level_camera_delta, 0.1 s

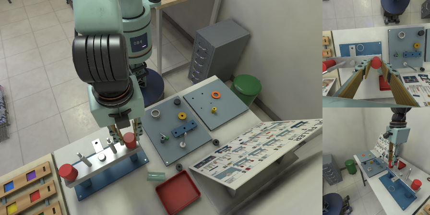R -108 575 268, -1 100 0, 95 1 32, 41. Base. Camera 764, 0 83 56, 100 0 0

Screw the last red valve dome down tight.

R501500500500499500514 B500500500
